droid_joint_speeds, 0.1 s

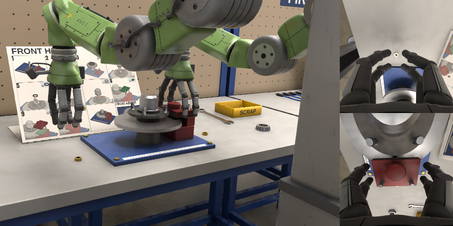R joints -13 7 31 70 127 138 141, 526 -96 103, 0 0 -100, 100 -2 0, 118, tips 19 -67 147, 18 67 146, -18 66 147, -18 -67 146. L joints 10 -13 62 55 48 -131 -143, 493 267 111, 0 0 -100, 100 -1 0, 23, tips 18 19 146, 18 -19 147, -18 -19 147, -18 19 147. Torso joints 845. Base. Camera -394 571 364, 80 -55 -24, -56 -83 5

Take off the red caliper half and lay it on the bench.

[0.00, 0.00, 0.00, 0.00, 0.00, 0.00, 0.00, 0.17, 0.000, 0.050, 0.000, 0.000, -0.060, 0.000, 0.000, -0.060, 0.000, 0.000, 0.050, 0.000, 0.00, 0.00, 0.00, 0.00, 0.00, 0.00, 0.00, 0.82, 0.000, 0.000, 0.000, 0.000, 0.000, 0.000, 0.000, 0.000, 0.000, 0.000, 0.000, 0.000, 0.000, 0.000, 0.000, 0.00]
